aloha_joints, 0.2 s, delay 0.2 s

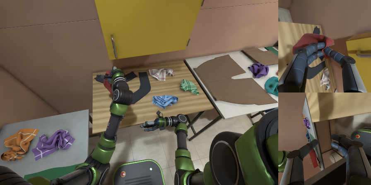R joints 19 -11 90 99 -108 81, 367 -87 843, 5 88 -47, -2 -47 -88, 34, tips 0 -26 145, 12 25 147, -12 25 146. L joints -32 8 119 -54 -49 -166, 623 76 1102, 76 36 -55, 65 -29 71, 0, tips 0 6 141, 12 -7 144, -12 -6 144. Torso joints 626. Base. Head -9 54. Camera 104 -12 1622, 57 -9 -81, -15 -99 0
[-0.560, 0.134, 2.072, -0.941, -0.848, -2.900, 0.00, 0.000, 0.006, 0.141, 0.012, -0.007, 0.144, -0.012, -0.006, 0.144, 0.335, -0.198, 1.562, 1.726, -1.888, 1.416, 0.27, 0.000, -0.026, 0.145, 0.012, 0.025, 0.147, -0.012, 0.025, 0.146, 0.626, 0.000, 0.000, 0.000, -0.152, 0.951]

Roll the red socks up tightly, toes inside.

[-0.560, 0.133, 2.072, -0.941, -0.848, -2.900, 0.00, 0.000, -0.017, 0.126, 0.012, 0.013, 0.134, -0.012, 0.013, 0.134, 0.335, -0.198, 1.562, 1.726, -1.888, 1.416, 0.27, 0.000, -0.026, 0.145, 0.012, 0.025, 0.147, -0.012, 0.026, 0.146, 0.626, 0.000, 0.000, 0.000, -0.152, 0.949]
